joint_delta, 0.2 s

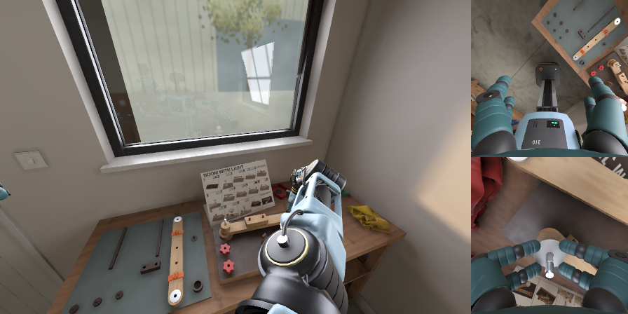R joints 60 98 -124 44 -32 55 19, 104 -769 900, 0 1 -100, 7 100 1, 22, tips 18 -18 109, 19 20 109, -19 20 109, -19 -19 109. L joints 139 -9 -110 35 -39 115 -43, 447 -22 1402, 0 0 -100, 0 -100 0, 112, tips 19 66 131, 19 -66 131, -19 -66 131, -19 66 131. Torso joints 794. Base. Camera 94 -86 1525, 41 -80 -44, -89 -46 0

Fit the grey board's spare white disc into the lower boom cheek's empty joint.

R488436387445656481439485t500504498i500494497m500494497r500506497 L501502500504500499501500 B500500500
